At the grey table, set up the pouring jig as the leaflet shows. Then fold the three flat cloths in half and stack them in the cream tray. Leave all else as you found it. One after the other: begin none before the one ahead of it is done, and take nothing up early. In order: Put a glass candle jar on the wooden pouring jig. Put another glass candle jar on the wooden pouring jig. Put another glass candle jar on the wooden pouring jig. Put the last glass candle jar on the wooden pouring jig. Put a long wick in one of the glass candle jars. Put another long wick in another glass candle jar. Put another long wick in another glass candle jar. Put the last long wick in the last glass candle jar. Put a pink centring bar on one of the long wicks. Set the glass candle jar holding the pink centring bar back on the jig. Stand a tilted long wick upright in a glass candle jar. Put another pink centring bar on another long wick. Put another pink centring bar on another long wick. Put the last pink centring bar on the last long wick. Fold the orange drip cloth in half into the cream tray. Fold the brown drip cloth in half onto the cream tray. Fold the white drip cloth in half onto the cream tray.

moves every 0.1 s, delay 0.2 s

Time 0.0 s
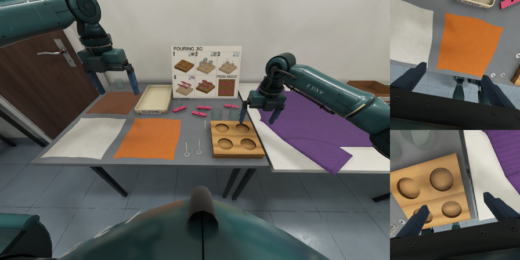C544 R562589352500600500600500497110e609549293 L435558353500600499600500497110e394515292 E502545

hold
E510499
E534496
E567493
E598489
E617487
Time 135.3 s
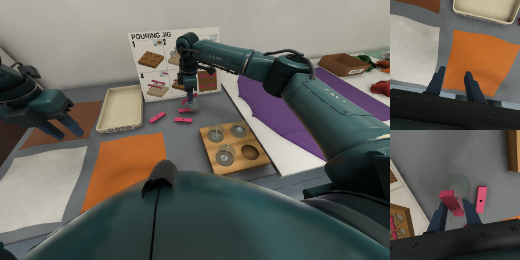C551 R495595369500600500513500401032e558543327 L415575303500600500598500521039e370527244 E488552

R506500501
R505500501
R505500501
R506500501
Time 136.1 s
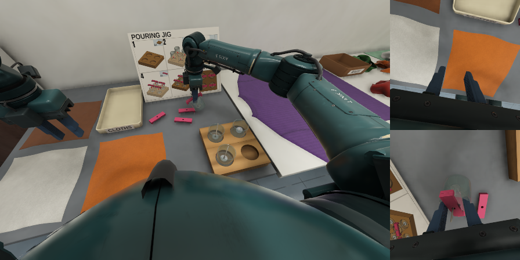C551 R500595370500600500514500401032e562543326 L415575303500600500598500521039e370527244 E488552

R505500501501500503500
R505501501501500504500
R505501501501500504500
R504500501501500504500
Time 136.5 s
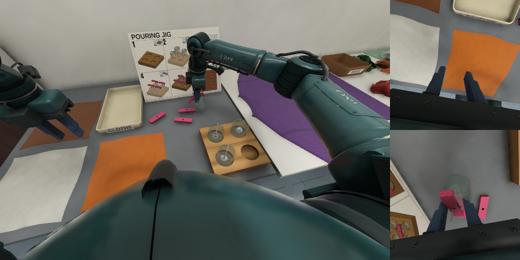C551 R502596371495600502513502401032e567544326 L415575303500600500598500521039e370527244 E488552

R504500500502500505500
R505501500502500505500
R505501500501500505500
R504501501501500505500
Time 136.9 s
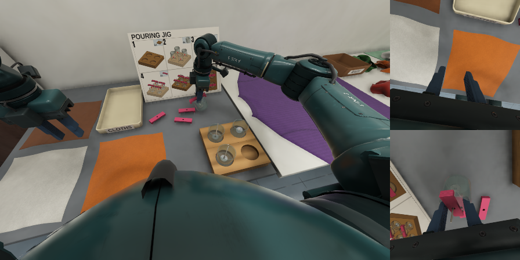C551 R504596371488599504513506401032e573546325 L415575303500600500598500521039e370527244 E488552

R504501501501500505500
R504501500501500504500
R504501500502500504500
R504501501502500505500
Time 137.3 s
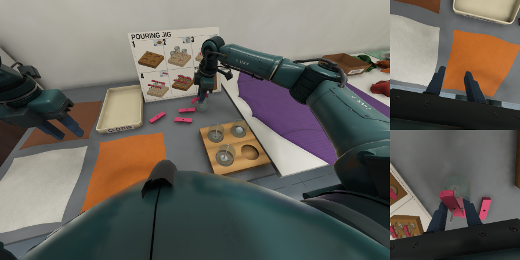C551 R506597371481598506513508401032e578548323 L415575303500600500598500521039e370527244 E488552

R505501501501500505500
R505501500501500505500
R504501500502500505500
R504500501502500504500
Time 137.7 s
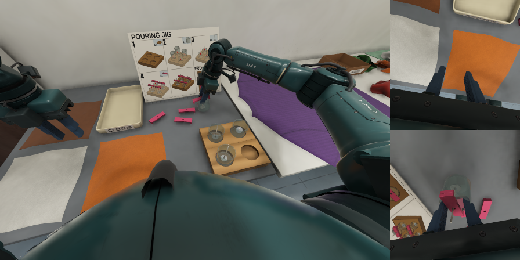C551 R508597372474596508512511401032e583549321 L415575303500600500598500521039e370527244 E488552

R504500501501500504500
R504501500501500505500
R505501500501500505500
R505500501502500505500
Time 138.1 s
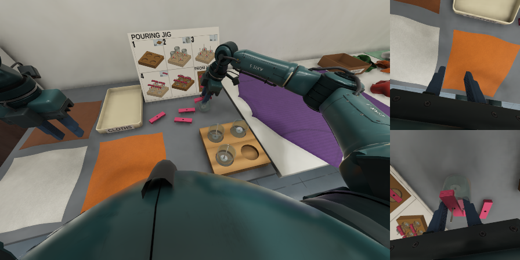C551 R509598372468594510511514402032e587551319 L415575303500600500598500521039e370527244 E488552

R505500501502500504500
R504500500501500504500
R504500500501500505500
R504501501502500505500
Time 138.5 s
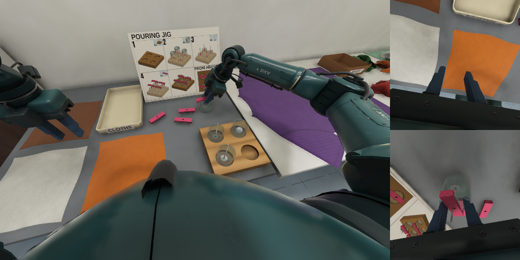C551 R512598372461591512510517402032e592552317 L415575303500600500598500521039e370527244 E488552

R505501501502500505500
R504500501501500505500
R505500500501500505500
R505501500501500504500
